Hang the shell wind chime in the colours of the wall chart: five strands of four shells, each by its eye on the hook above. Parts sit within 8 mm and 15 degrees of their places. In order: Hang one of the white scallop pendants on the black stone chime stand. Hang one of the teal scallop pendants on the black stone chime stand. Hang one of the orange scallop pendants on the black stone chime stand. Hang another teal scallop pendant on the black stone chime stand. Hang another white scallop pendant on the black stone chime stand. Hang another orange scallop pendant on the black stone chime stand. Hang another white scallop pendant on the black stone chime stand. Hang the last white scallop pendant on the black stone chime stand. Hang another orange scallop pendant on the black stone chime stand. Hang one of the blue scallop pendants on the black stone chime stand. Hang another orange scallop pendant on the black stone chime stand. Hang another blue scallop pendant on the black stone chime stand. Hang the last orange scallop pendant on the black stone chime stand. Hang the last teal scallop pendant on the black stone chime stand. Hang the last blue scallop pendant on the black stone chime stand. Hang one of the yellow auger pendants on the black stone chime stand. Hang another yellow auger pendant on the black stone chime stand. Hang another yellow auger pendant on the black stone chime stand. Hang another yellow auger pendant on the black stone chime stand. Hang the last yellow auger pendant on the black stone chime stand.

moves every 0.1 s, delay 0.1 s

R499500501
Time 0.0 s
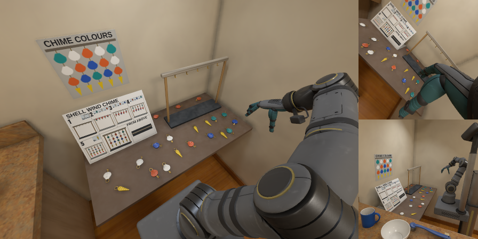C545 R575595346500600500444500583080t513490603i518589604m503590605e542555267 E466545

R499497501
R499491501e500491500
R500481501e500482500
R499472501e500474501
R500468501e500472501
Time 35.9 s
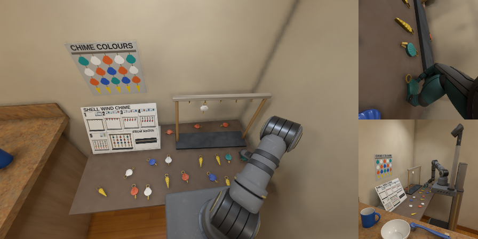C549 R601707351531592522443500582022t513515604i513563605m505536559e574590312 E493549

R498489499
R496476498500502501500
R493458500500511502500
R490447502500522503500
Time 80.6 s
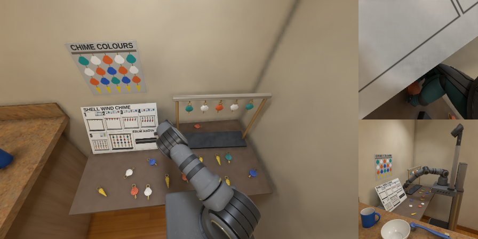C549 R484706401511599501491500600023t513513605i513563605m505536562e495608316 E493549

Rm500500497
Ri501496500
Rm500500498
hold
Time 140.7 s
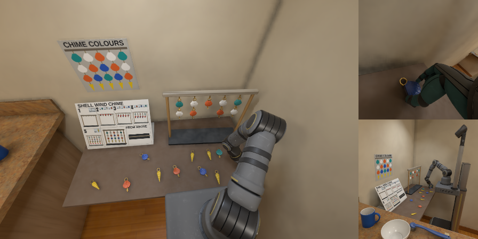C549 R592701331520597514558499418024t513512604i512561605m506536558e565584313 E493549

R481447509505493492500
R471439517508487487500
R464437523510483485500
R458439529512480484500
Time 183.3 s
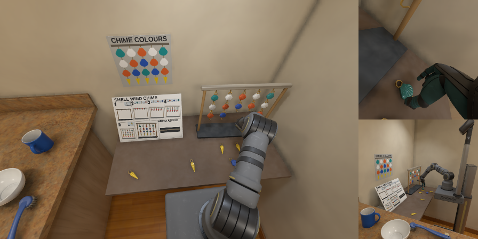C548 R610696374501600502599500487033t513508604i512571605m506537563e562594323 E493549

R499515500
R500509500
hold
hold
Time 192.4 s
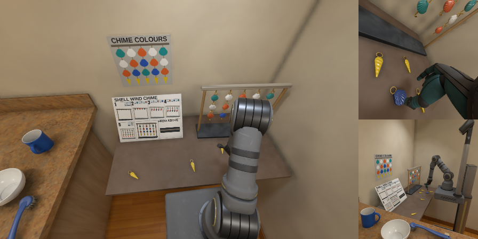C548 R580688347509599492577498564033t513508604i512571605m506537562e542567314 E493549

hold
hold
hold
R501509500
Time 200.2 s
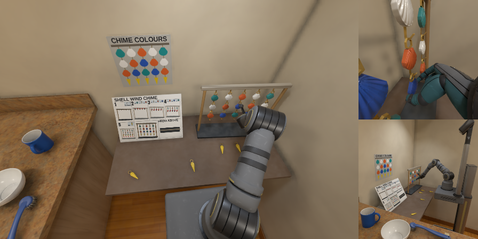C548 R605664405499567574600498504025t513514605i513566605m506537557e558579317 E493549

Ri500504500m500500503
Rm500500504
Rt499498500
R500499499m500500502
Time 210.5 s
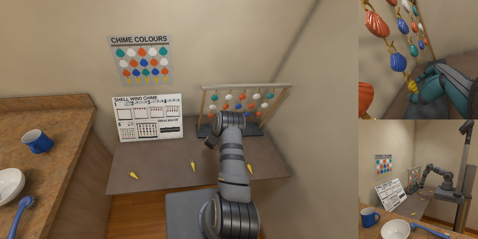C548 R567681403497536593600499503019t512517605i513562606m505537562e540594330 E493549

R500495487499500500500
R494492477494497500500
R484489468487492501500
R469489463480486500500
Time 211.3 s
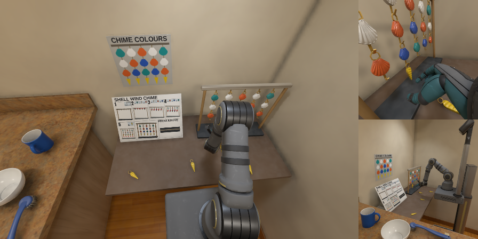C548 R548677384477567570596503529020t512517605i513562606m505537562e534572319 E493549

R431499468473476492500
R429500470477477491500
R428500470480479490500
R428501470483481490500
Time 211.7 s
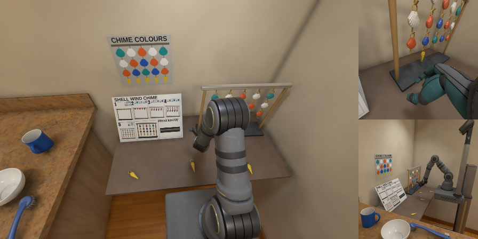C548 R527677374470584545587505550020t512517605i513562606m505537562e527565312 E493549

R428501470485483490500e467494482
R429502471487484490500
R429502470488486489500
R429503469489488488500
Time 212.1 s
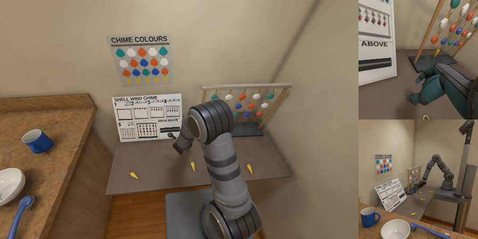C548 R503678363474594524576505565020t512517605i513562606m505537562e515562306 E493549

R427503467490489488500
R426504466490490488500
R426505465491491488500
R425507465491492488500
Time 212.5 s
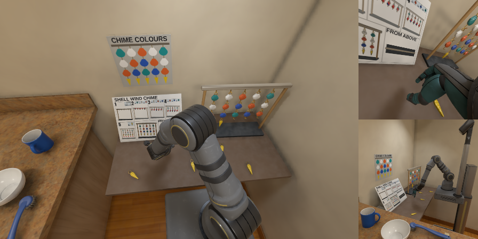C548 R478679352485598510567502574020t512517605i513562606m505537562e505565304 E493549

R425508465491493488500
R426510465491494488500
R429512466491495488500
R435515468492495488500
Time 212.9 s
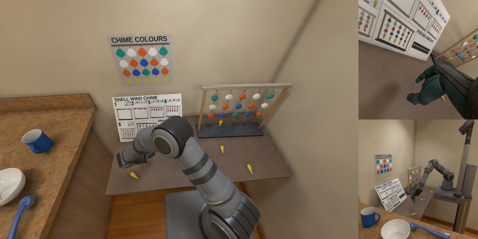C548 R453682340500600499562501579020t512517605i513562606m505537562e493576305 E493549

R443518471493496489500
R454519477495496492500
R468518483497498495500
R481513490498498497500
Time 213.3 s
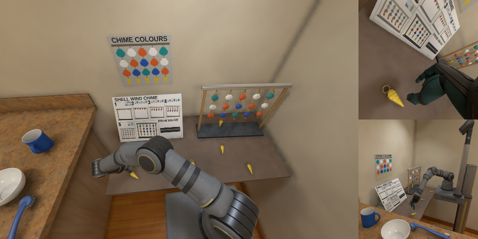C548 R435688330513599491558500582020t512517605i513562606m505537562e480594302 E493549

R491507496
hold
hold
hold
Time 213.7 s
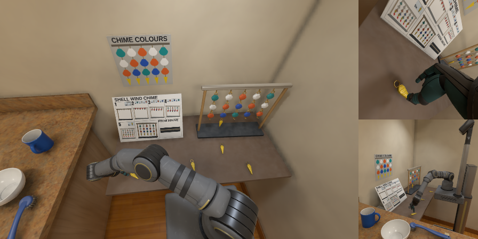C548 R431691328515598490557500582020t512517605i513562606m505537562e477602299 E493549

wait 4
R501499501
hold
hold
R501509500
R501518499500500501500
R502525499
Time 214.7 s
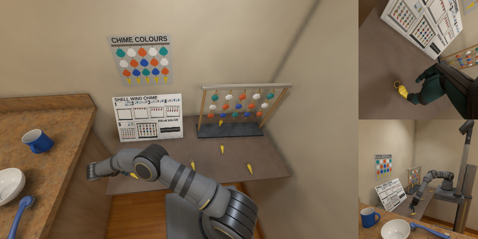C548 R431692329515598490557500582020t512517605i513562606m505537562e476603299 E493549

R503525499
R503520499
R502515499
R501508500
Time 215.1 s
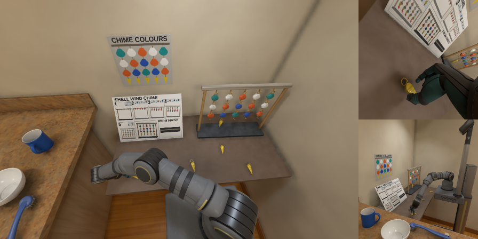C548 R432700328514598490557500582020t512517605i513562606m505537562e476608299 E493549

R501504500
hold
Ri500499500
hold
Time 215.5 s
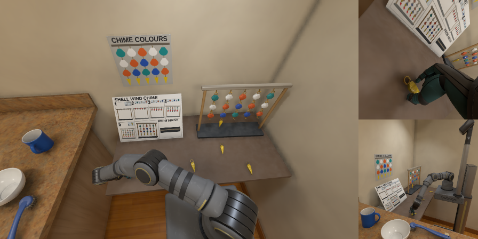C548 R432702328514599490557500582020t512517605i513562606m505537562e476609299 E493549

Rt500506500i500493500
hold
Rt500506499i500492499
Rt500506499i500492499
Ri500493500
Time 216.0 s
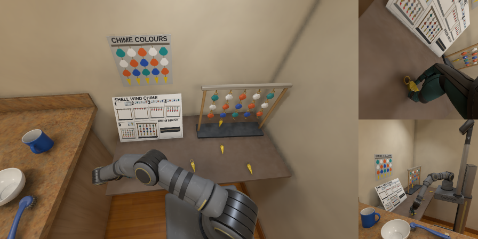C548 R432702328514599490557500582009t513524604i513555605m505537562e476609299 E493549

Rt500501500i500497500
Rt501502499i501496498
Ri501496498m500500498
Rt501505499i501494499
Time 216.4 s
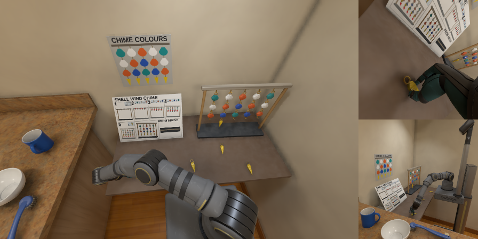C548 R432702328514599490557500582008t513524604i513553605m505537562e476609299 E493549

Rt500506499i500495499m500500497
Rm500500497
Rt500505499
hold
hold
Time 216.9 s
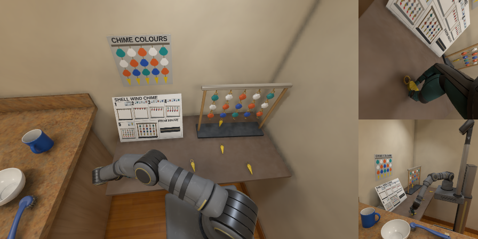C548 R432702328514599490557500582008t513524604i513552605m505537558e476609299 E493549

hold
hold
R501500500
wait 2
R501490501
R502478503500501501500
R513464509501503503500
R527457516502506505500
R545457524504510507500e530437516
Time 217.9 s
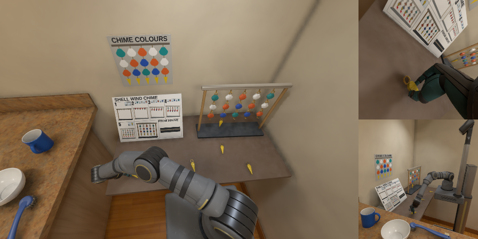C548 R433696329513599491558500582008t513524604i513552605m505537558e477604300 E493549

R558460530506512508500
R568467534507514508500
R573472535508514509500
R576476536509515509500
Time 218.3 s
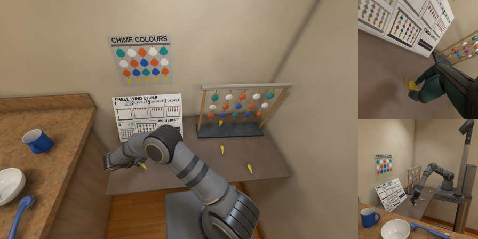C548 R452682339501600497568501573008t513524604i513552605m505537558e492578306 E493549

R577479536510514509500
R578482535511514508500
R578484535512514508500
R578486535513515508500
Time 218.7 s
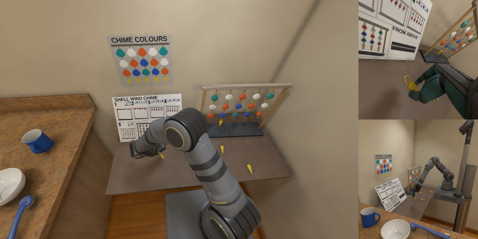C548 R477675351491599510579501561008t513524604i513552605m505537558e506566305 E493549

R577488535514516508500
R577490535515516507500
R576491535515517506500
R575493536516518506500
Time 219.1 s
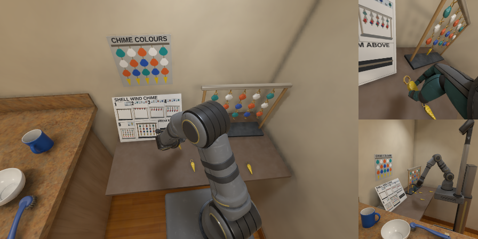C548 R500671362486596525588500548008t513524604i513552605m505537558e513561304 E493549

R574495537516519506500
R572499538517520505500
R570501539518520505500
R563505540518519504500
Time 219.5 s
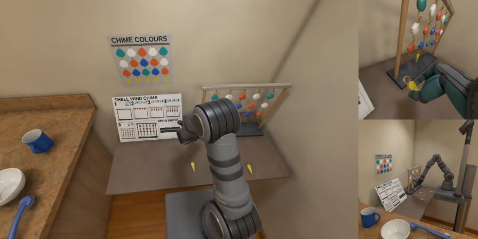C548 R525669375487588545596500528008t513524604i513552605m505537558e518562307 E493549

R555507539517517503500
R541510535514513501500
R528510528510509500500
R514507518506505500500
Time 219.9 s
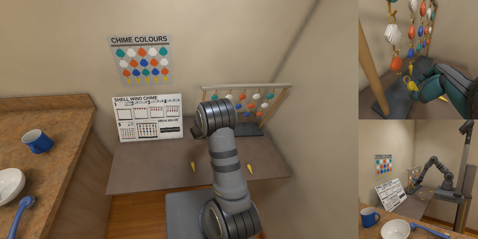C548 R544671388495577563600500508008t513524604i513552605m505537558e521569315 E493549

hold
hold
R500500500
hold
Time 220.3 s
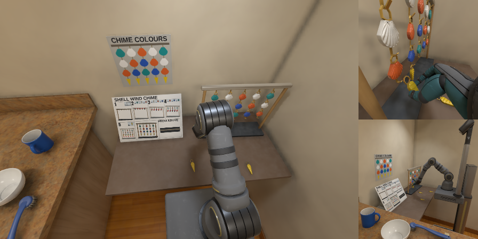C548 R548673393498574567600500503008t513524604i513552605m505537558e521573318 E493549

hold
R500502503
R499504506500499500500
R499505508
R499505508
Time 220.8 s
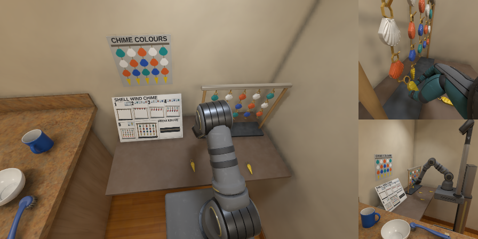C548 R548674394497574567600500504008t513524604i513552605m505537558e521574319 E493549

R500505508
R500506507
R500508507
R501510506502500500500
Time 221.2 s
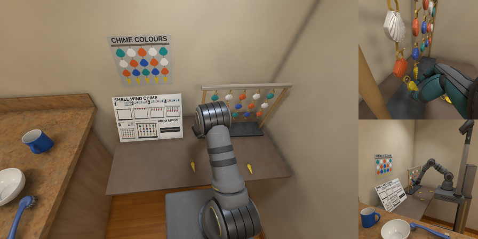C548 R548676397497574567600500504008t513524604i513552605m505537558e521576321 E493549

R501511506511500500500
R501511507520500501500
R500510507527500502500
R499509507529500502500
